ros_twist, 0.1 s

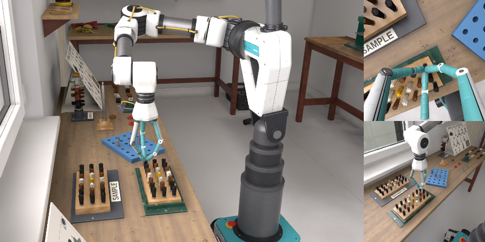R 451 2 68, 1 0 -100, -87 -49 -1, 1, tips 0 -6 199, 7 4 197, -5 4 197. Base. Camera 689 1235 700, -26 -89 -37, -96 27 2

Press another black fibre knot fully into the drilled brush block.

twist: {linear: {x: 0.000, y: 0.000, z: 0.000}, angular: {x: 0.00, y: 0.00, z: 0.00}}
gripper: {position: 0.000}
thumb: {thumb_x: 0.000, thumb_y: 0.000, thumb_z: 0.000}
index: {index_x: 0.000, index_y: 0.000, index_z: 0.000}
middle: {middle_x: 0.000, middle_y: 0.000, middle_z: 0.000}
cmd_vel: {linear: {x: 0.000, y: 0.000}, angular: {z: 0.00}}
